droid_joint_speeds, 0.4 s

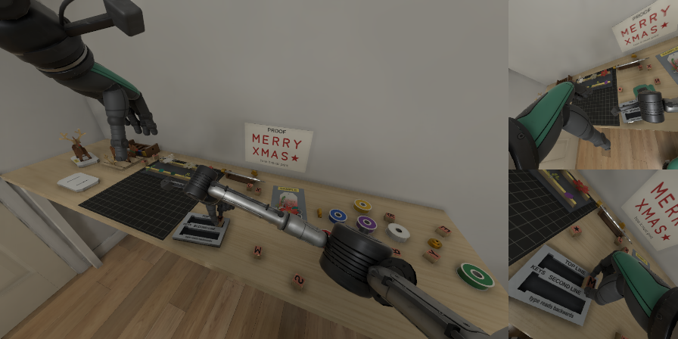R joints 66 2 -65 80 23 -99 76, 535 69 41, -11 2 -99, 95 -28 -11, 11, tips 15 29 125, 16 65 126, 7 45 63, -10 43 56, -22 42 51. L joints 94 49 -47 114 71 -109 51, 470 186 344, 0 0 -100, -100 0 0, 96, tips 15 12 123, 21 -106 124, 4 -106 125, -13 -107 122, -28 -104 102. Torso joints 251. Base. Head -5 26. Camera 144 -8 475, 84 -8 -54, -9 -100 1

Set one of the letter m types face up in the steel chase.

[-0.04, 0.05, -0.14, 0.16, -0.22, 0.02, 0.13, 1.00, 0.000, 0.000, 0.000, 0.000, 0.000, 0.000, 0.000, 0.000, 0.000, 0.000, 0.000, 0.000, 0.000, 0.000, 0.000, 0.00, 0.00, 0.00, 0.00, 0.00, 0.00, 0.00, 0.00, 0.000, 0.000, 0.000, 0.000, 0.000, 0.000, 0.000, 0.000, 0.000, 0.000, 0.000, 0.000, 0.000, 0.000, 0.000, 0.000, 0.000, 0.000, 0.000, 0.00, 0.00]
